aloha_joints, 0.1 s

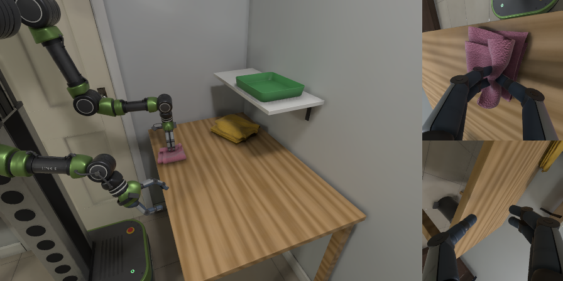R joints 11 -36 114 -15 -53 -33, 371 -266 855, 83 10 -54, 41 56 72, 56, tips 0 -37 146, 12 36 146, -12 36 147. L joints -10 4 86 -10 -91 -86, 477 100 821, -5 -49 -87, 9 86 -50, 3, tips 0 13 143, 12 -6 147, -12 -8 146. Torso joints 719. Base. Camera 367 -887 1457, 27 81 -52, 94 -33 -3
[-0.176, 0.074, 1.494, -0.178, -1.581, -1.502, 0.02, 0.000, 0.013, 0.143, 0.012, -0.006, 0.147, -0.012, -0.008, 0.146, 0.200, -0.633, 1.993, -0.260, -0.924, -0.570, 0.44, 0.000, -0.037, 0.146, 0.012, 0.036, 0.146, -0.012, 0.036, 0.147, 0.719, 0.000, 0.000, 0.000]

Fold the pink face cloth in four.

[-0.183, 0.066, 1.520, -0.192, -1.599, -1.489, 0.43, 0.000, 0.041, 0.146, 0.012, -0.039, 0.147, -0.012, -0.040, 0.147, 0.200, -0.633, 1.994, -0.260, -0.924, -0.570, 0.45, 0.000, -0.038, 0.146, 0.012, 0.036, 0.146, -0.012, 0.036, 0.147, 0.719, 0.000, 0.000, 0.000]
